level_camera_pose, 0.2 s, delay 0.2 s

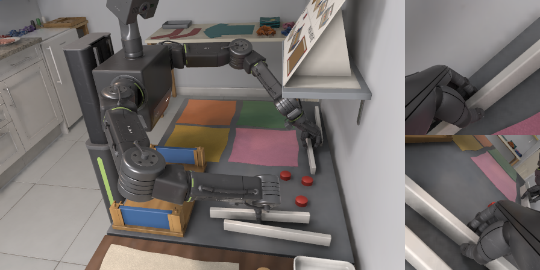R 115 694 674, 0 100 0, 15 0 99, 9, tips 13 27 104, 20 49 105, 5 49 105, -8 33 50, -18 33 45. L 354 695 1000, 0 100 0, -98 0 18, 9, tips 12 -28 104, 19 -49 105, 5 -50 105, -8 -34 49, -18 -33 44. Base. Camera 713, -4 52 85, 100 7 0
R529674418500600500515500599009t500500500i500500500m500500500r500500500l500500500 L589674500500600500402500518009t500500500i500500500m500500500r500500500l500500500 B500500500

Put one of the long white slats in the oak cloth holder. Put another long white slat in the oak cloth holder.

R529664419500600500515500599000t502516494i498491497m500493497r500501498l500501499 L589671500500600500402500518000t502482494i499509497m500508497r500499499l500499499
